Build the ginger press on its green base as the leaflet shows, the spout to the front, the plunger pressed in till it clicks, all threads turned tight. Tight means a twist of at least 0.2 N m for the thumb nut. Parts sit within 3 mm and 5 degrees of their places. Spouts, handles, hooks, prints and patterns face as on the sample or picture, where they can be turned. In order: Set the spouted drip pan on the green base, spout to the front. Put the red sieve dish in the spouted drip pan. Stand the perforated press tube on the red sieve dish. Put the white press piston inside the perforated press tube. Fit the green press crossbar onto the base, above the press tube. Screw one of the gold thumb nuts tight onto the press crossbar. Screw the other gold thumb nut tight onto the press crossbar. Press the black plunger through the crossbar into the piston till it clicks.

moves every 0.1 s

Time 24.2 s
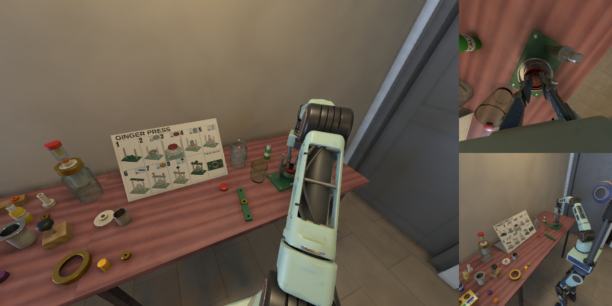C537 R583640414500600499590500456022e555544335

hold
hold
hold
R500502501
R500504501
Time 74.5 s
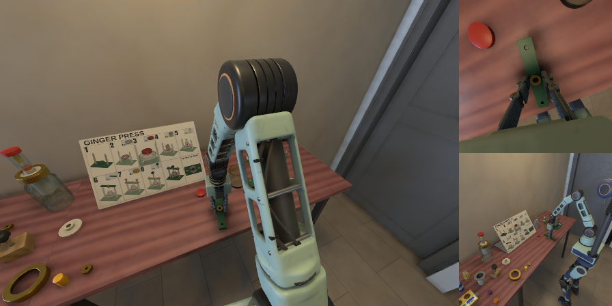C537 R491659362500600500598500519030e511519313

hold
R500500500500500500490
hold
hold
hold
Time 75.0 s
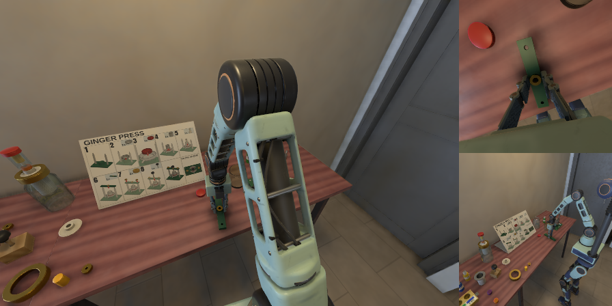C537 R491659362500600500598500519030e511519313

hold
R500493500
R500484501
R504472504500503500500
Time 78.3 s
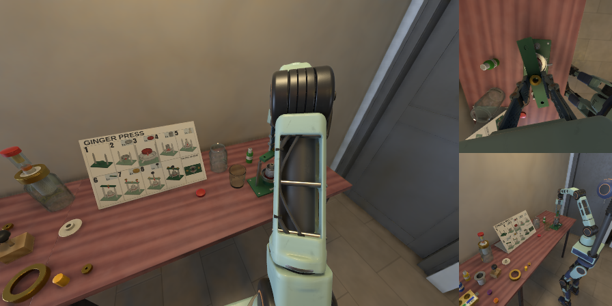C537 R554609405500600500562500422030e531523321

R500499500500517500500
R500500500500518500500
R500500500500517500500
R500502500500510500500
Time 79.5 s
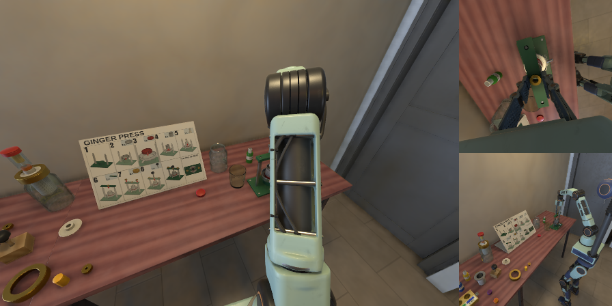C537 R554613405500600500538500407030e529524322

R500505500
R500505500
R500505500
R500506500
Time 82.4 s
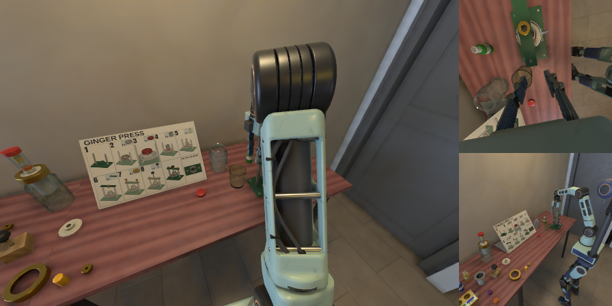C537 R526608392500600500546500411045e520515308

R452510476500494500500
R452511475500494500500
R453512477499494501500
R453512476499493501500
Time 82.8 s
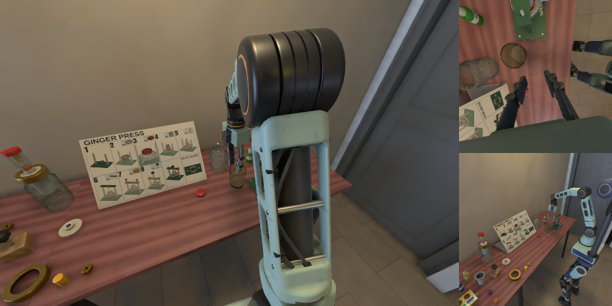C537 R508612383501600501553500415045e516512300

R453512476500493500500
R453512476500494500500
R453512476499494501500
R453513476499493501500
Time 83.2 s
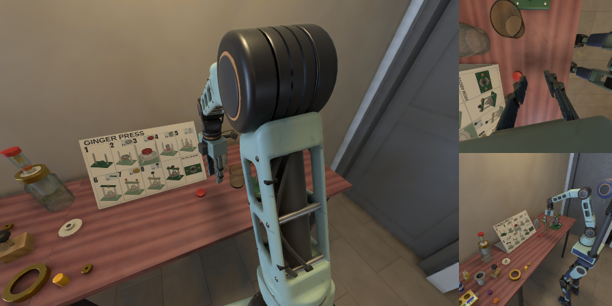C537 R485618371500600500562500421045e511511296

R453513475500493500500
R453512475500494500500
R454512475500494501500
R454512475500494501500
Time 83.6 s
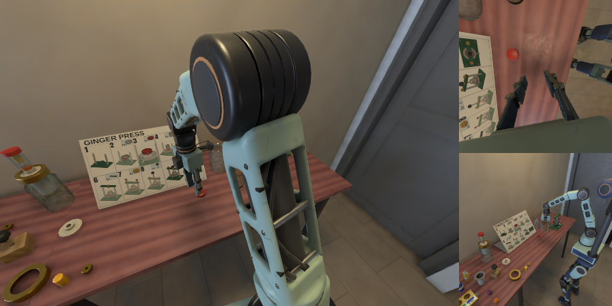C537 R464624361500600500569500428045e505512295

R454512474500493501500
R454512474500493500500
R454512473500494500500
R454512472500494501500
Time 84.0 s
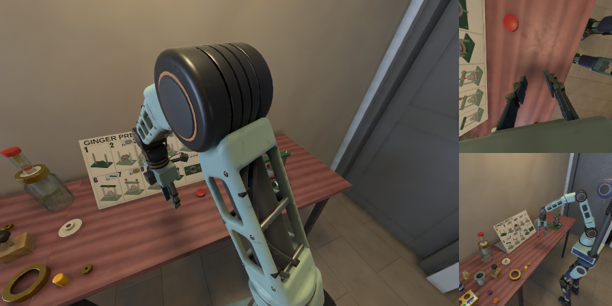C537 R444629349501600500576500435045e497514295

R455511472500493501500
R456511471500493501500
R455511471500494501500
R456511470500494500500
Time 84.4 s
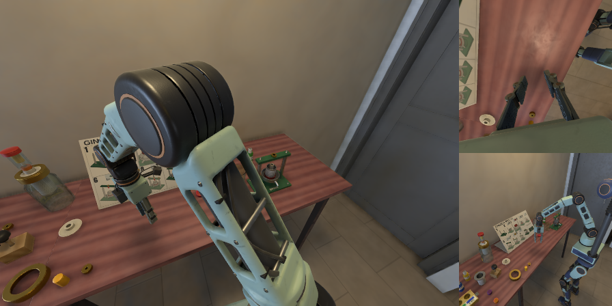C537 R425634337500600501582500443045e487519294

R456511470500494500500
R457511469500494501500
R457510469500494501500
R456510468500495501500
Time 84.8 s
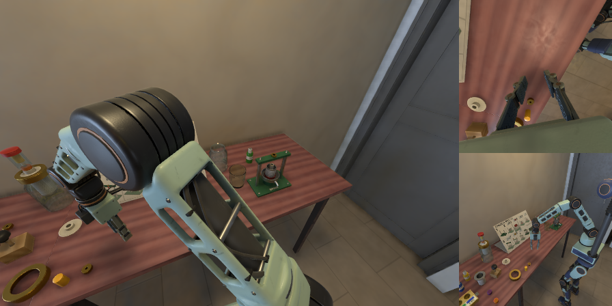C537 R406639323501600501587500450045e475525292

R456510468500496501500
R457510469
R459511471500499501500
R467514476
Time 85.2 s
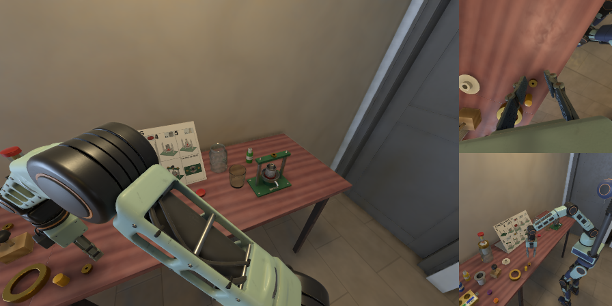C537 R388643310500600500589500454045e463535288

R476515483
R488514491
R496511497
R499506499
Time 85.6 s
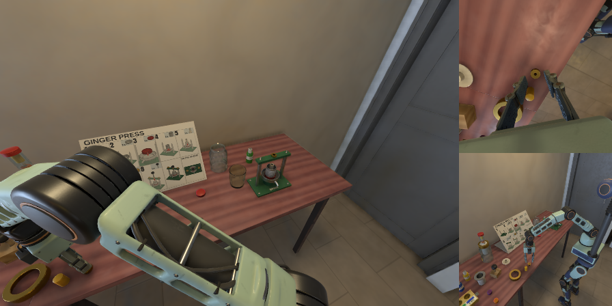C537 R381649305500600501589500454045e458541286

hold
R500500500
hold
R500501501
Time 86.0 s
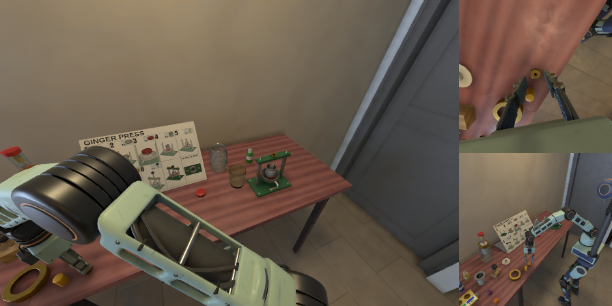C537 R381650305500600500589500454045e458541286

R499506500
R499512499
R499517499
R500518500
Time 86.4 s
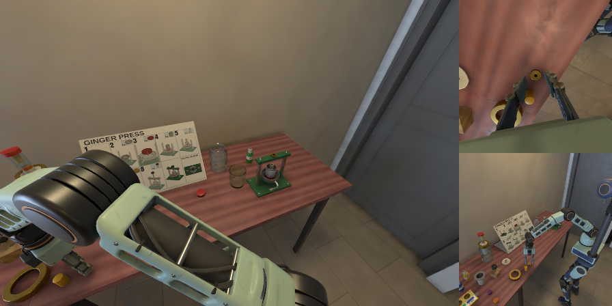C537 R381654305500600500589500454045e456543286

R500514500
R500508500
R500504500
hold
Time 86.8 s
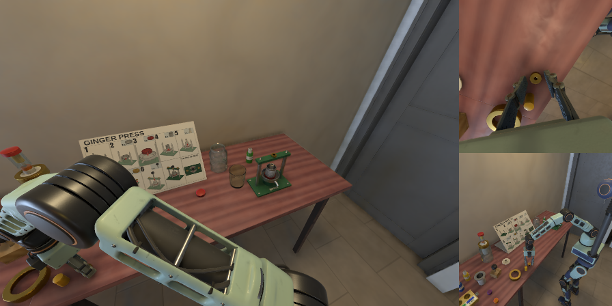C537 R380658305500600500589500454045e455545287

hold
R500500500500500500477
hold
hold
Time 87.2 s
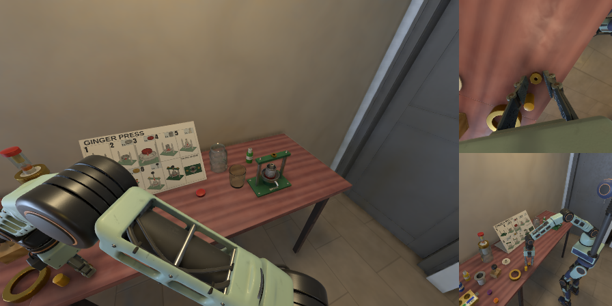C537 R381659305500600500589500454035e455545287

hold
hold
hold
R500500500500500500495
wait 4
R501492500
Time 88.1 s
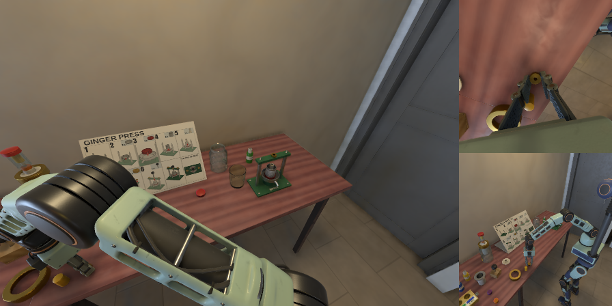C537 R381659305500600500589500454026e455545287

R502483501
R506475505500498500500
R512472511499497499500
R521475521499494499500
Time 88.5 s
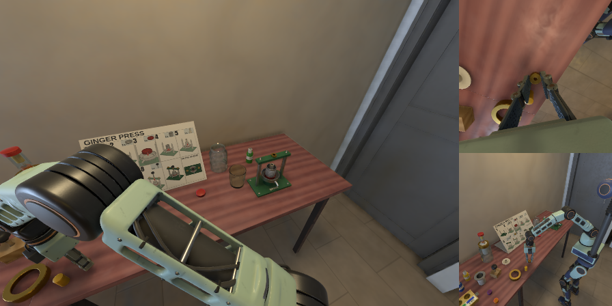C537 R383649307500600500590500456026e459539287

R530480530500491500500
R535484534500487500500
R537485534500484499500
R537485534500482499500
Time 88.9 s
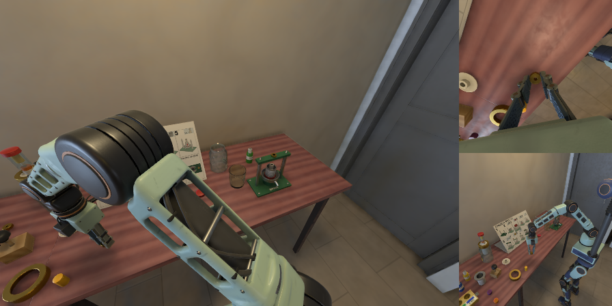C537 R395642319499600500595501470026e470530293

R537485534500481499500
R538486533500481499500
R538487531500481499500
R539487530500481500500
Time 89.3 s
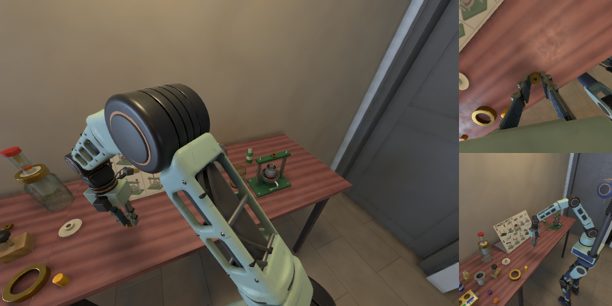C537 R414635335500600500600500502026e483523299

R540486529500481500500
R542487528500481499500
R542487528500481499500
R543487527500481499500
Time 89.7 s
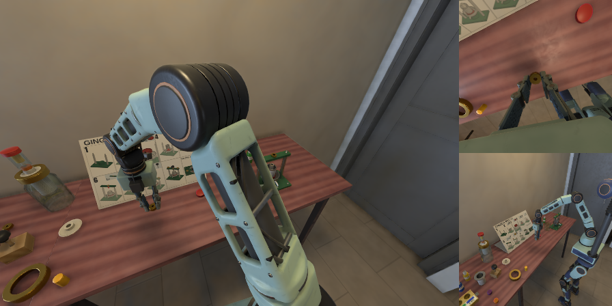C537 R432630347499600500596501530026e495518301

R543487527500481499500
R543488526500481499500
R544488526500481499500
R544488524500481499500
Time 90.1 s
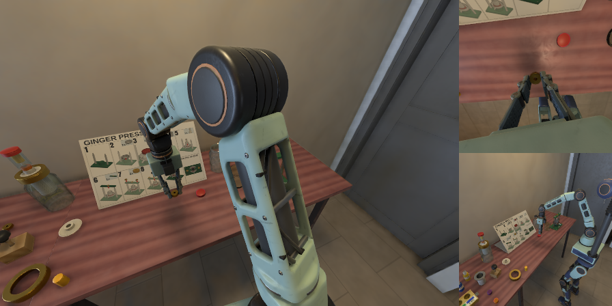C537 R450624359500600500583500555026e505515302

R544488524500480500500
R543488524500481500500
R545488524500481499500
R545488523500481499500
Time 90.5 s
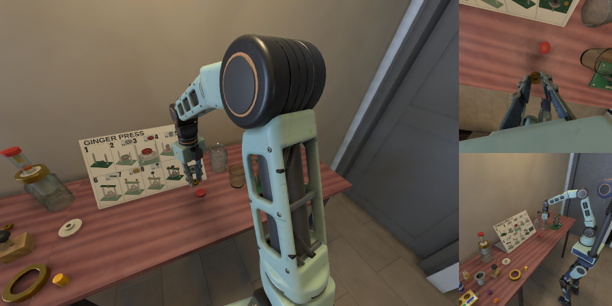C537 R470619369500600500564500577026e514513302

R545488523500480499500
R545489523500481500500
R545489523500481500500
R545489522500481499500
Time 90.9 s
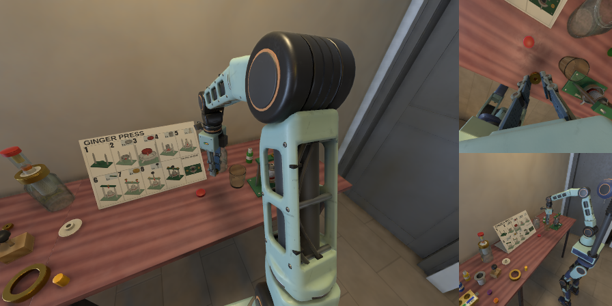C537 R489614379499600500540501592026e521512304

R545489522501480499500
R545489522501481500500
R546489523500481500500
R545490522500481499500
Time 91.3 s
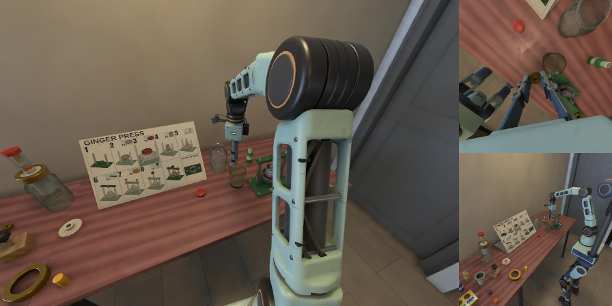C537 R507610388499600500516500599026e528514307

R546491522500481499500
R546491521500481499500
R547491521500480500500
R546492520501481500500
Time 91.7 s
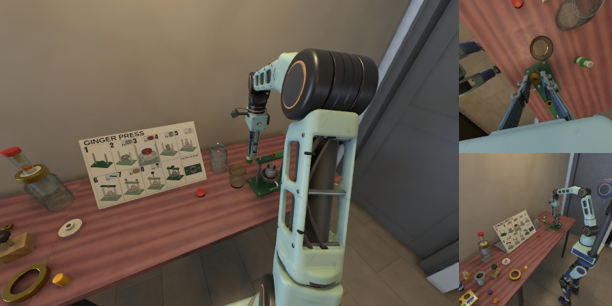C537 R527606397500600499487501599026e535517312

R548493520501481500500e523512513
R550494519500481499500e524514515
R552496518500483499500
R551498516500486500500
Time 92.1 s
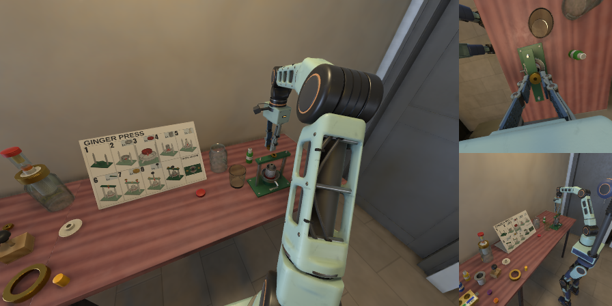C537 R548603405500600499460501591026e545524319

R549500514501490500500
R541505512501494499500
R530509509
R517511505500499499500
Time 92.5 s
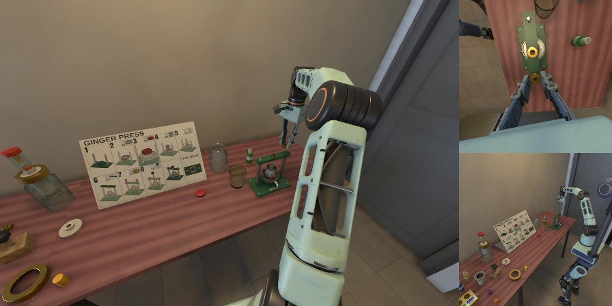C537 R568604411500600500448500585026e553531325

R507511502
R501506500
hold
hold
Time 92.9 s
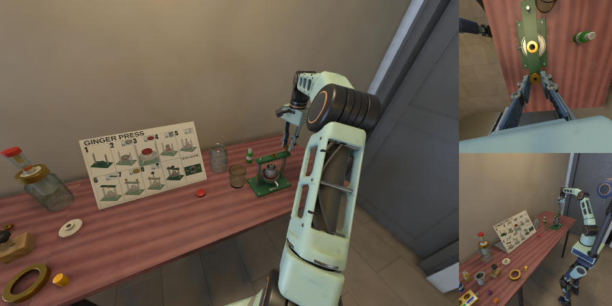C537 R570607412500600500448500585026e554532325

R500500500
hold
R501502500
R501504501
R501505501
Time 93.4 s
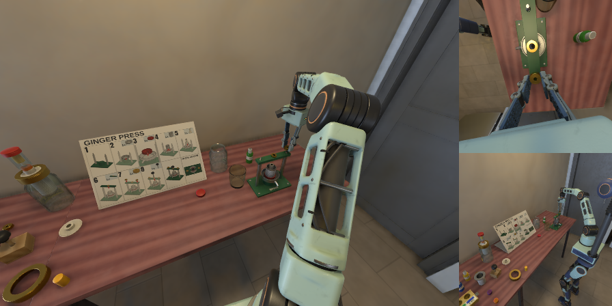C537 R570608412500600500448500585026e554532326

R500505500
R500505499
R500505500
R500505501
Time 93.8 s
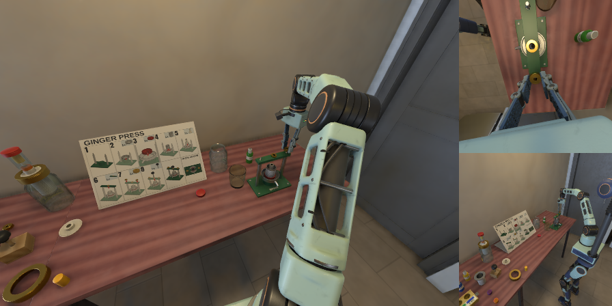C537 R570611412500600500448500585026e554532326

R500505500
R500504500
R500503501
R500504501
hold
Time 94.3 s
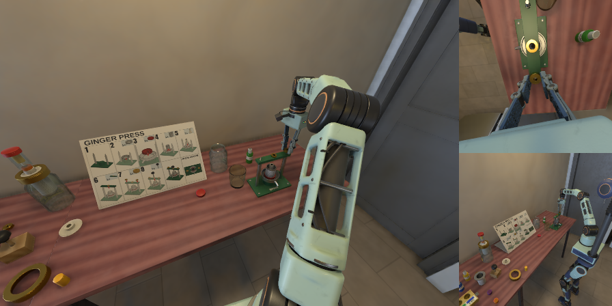C537 R571612412500600500448500585026e554533326

hold
R500503501500522500500
R500503501500545500500
R500503501500554500500
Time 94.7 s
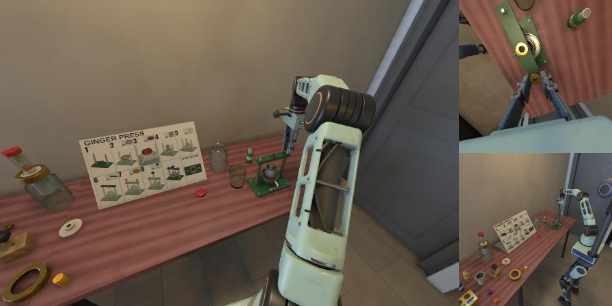C537 R571612412500600500477500597026e553533327

R500502501500554500500
R499502501501554500500
R499501501501555500500
R499501501500554500500
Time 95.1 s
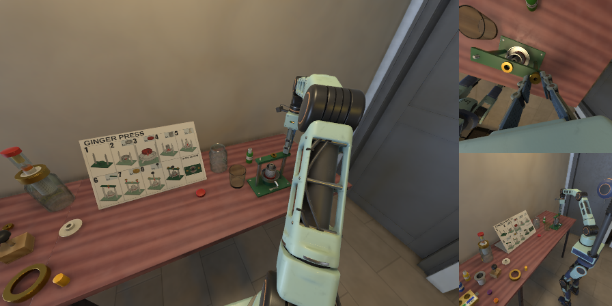C537 R570612412500600500563500578026e549532327

R499501501500555500500
R499500501500554500500
R499500501500554500500
R499500501500554500500
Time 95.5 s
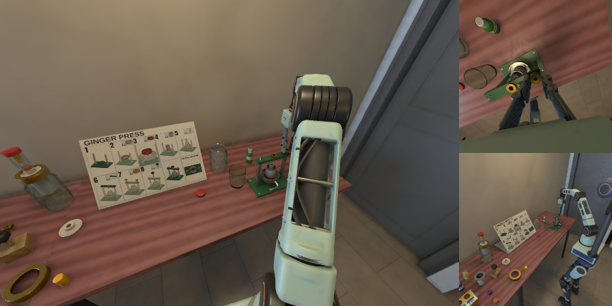C537 R570612412500600500600500508026e545532328

R499500501500554500500
R499500501500553500500
R499500501500554500500
R499500501500554499500
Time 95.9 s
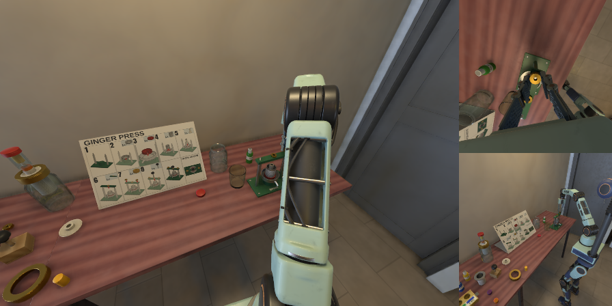C537 R570612412500600500575500434026e541532330

R499500501500554499500
R500500501500554500500
R500500501500554500500
R500500501500554500500
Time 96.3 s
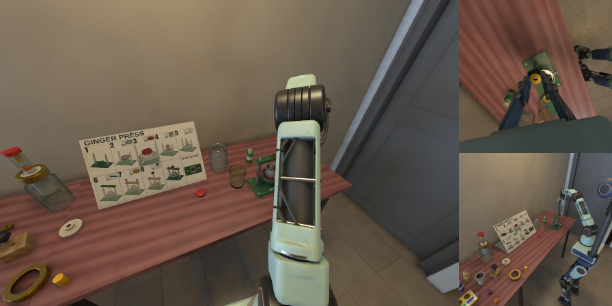C537 R570612412500600500505500400026e537533331

R500500501500552500500
R500500501500539500500
R500500501500525500500
R500500501500519500500
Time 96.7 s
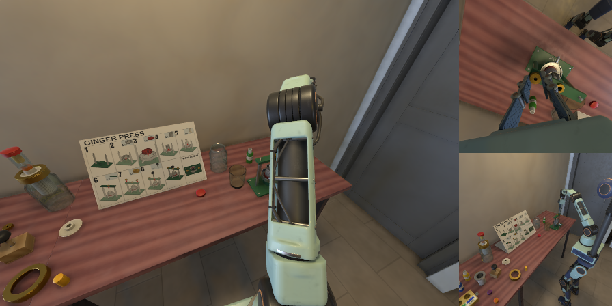C537 R570612412500600500454500411026e534534332

R500500501500518500500
R500500501500518500500
R500500501500520500500
R500500501500532500500
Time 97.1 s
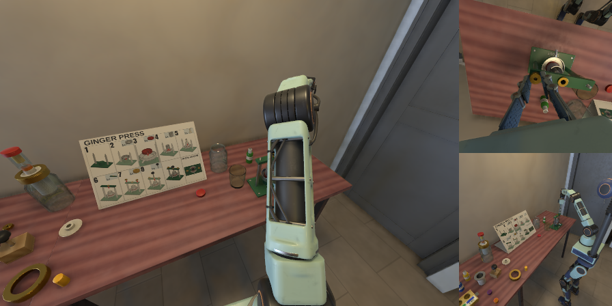C537 R570612412500600500433500426026e533534333

R500500501500545500500
R500500501500552500500
R500500501500549500510
R500500500500523500507
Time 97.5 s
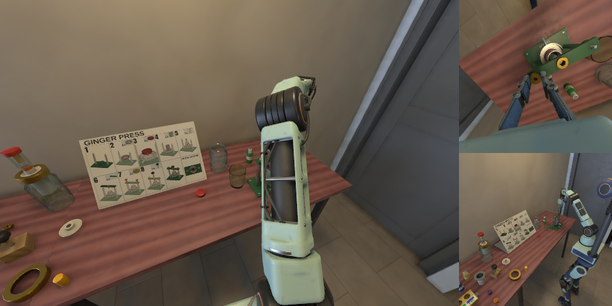C537 R570612412500600500400500491029e530536334

R500500500500493500500
R501501499500467500500
R501500500500451500500
R500500500500445500500
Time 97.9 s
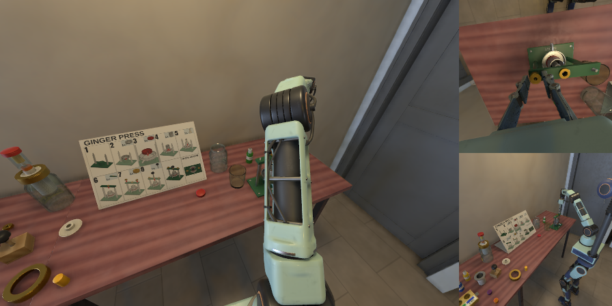C537 R570612412500600500419500441033e532535333

R500500500500445500500
R500500499500445500500
R500500500500445500500
R500500500500444500500
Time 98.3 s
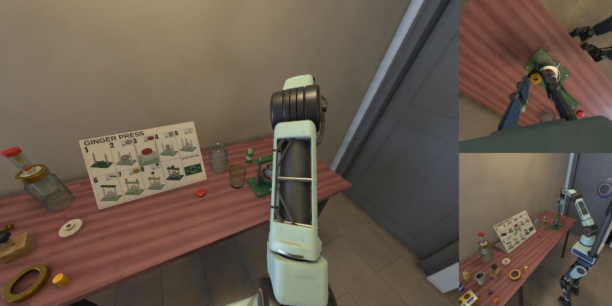C537 R570612412500600500479500402033e536533332

R500500500500444500500
R500500500500444500500
R500500500500444500500
R500500500500445500500
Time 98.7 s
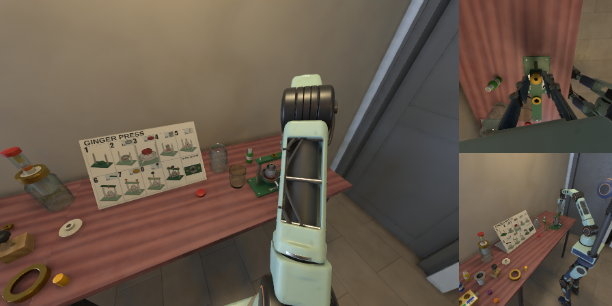C537 R570612412500600500566500425033e540532330

R500500500500444500500
R500500500500444500500
R500500500500444500500
R500500500500444500500
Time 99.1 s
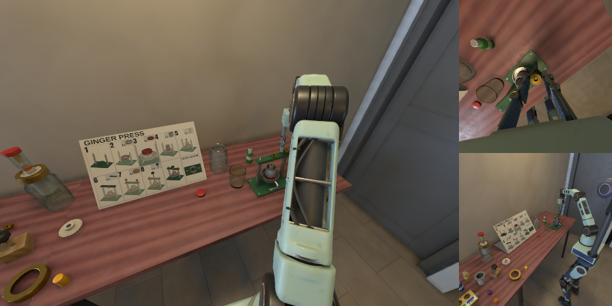C537 R570612412500600500599500488033e544532329

R500500500500444500500
R500500500500444500500
R500500500500445500500
R500500500500444500500
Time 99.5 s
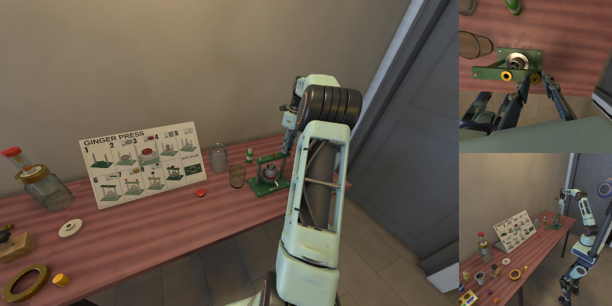C537 R570612412500600500568500573033e548532327

R500500500500444500500
R500500500500444500500
R500500500500444500500
R500500500500445500500
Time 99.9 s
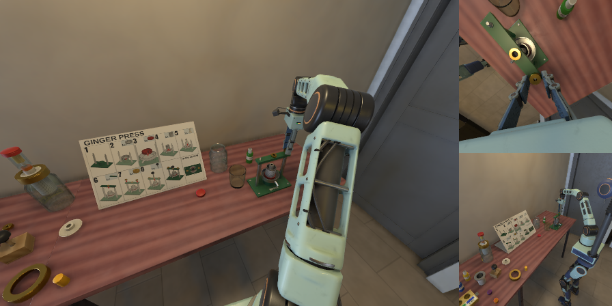C537 R570612412500600500492500600033e552532326

R500500500500444500500
R500500500500444500500
R500500500500448500500
R500500500500467500500
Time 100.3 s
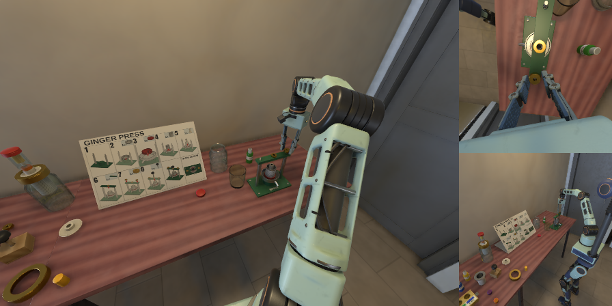C537 R570612412500600500425500566033e556533326

R500500500500488500500
R500500500
hold
R500500500500502500489
